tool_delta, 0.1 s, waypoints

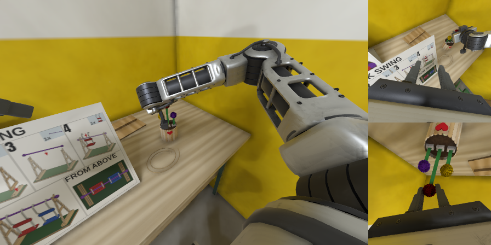R -79 253 478, 6 56 83, -88 42 -23, 29. L -283 98 170, 10 71 70, 99 0 -13, 44. Base. Camera 1217, 0 59 81, 100 0 0

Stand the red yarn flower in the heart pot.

R503501500500500500471 L500500500 B500500500
